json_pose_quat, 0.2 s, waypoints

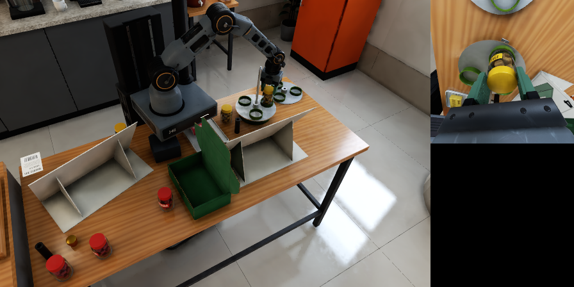R 205 495 940, 0 -1 -100, 89 45 0, 51. Base. Camera 1053 -457 1864, -55 41 -73, 59 81 0
{"arm": {"position": [0.205, 0.495, 0.940], "rotation": [0.004, 0.525, 0.851, -0.004], "gripper": 0.051}, "base": [0.000, 0.000, 0.000]}

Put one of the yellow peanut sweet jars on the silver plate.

{"arm": {"position": [0.217, 0.492, 0.940], "rotation": [0.004, 0.594, 0.805, 0.000], "gripper": 0.041}}
